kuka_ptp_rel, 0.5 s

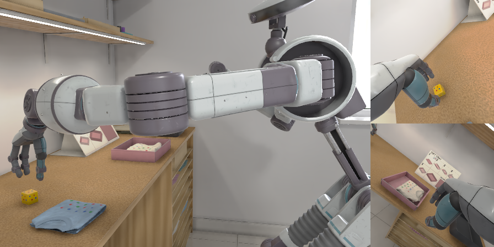R joints 10 57 48 130 70 -81 8, 520 -526 210, 15 2 -99, 98 10 15, 45, tips 21 25 153, 30 91 155, 6 91 155. L joints 115 48 -90 83 77 -50 17, 903 250 101, -1 0 -100, -92 38 0, 60, tips 21 -18 153, 30 -98 154, 5 -99 155. Torso joints 392. Base. Camera 281 1144 428, 15 -97 -17, -99 -15 0

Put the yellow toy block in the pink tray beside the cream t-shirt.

R: PTP_REL {A1 -0.17, A2 -0.22, A3 -0.04, A4 0.05, A5 -0.03, A6 -0.11, A7 0.10}
R: GRIP(45.6)
L: PTP_REL {A1 -0.65, A2 -0.02, A3 0.62, A4 -0.21, A5 -0.21, A6 -0.11, A7 -0.29}
L: GRIP(60.1)
SET_torso({t1 1.7})
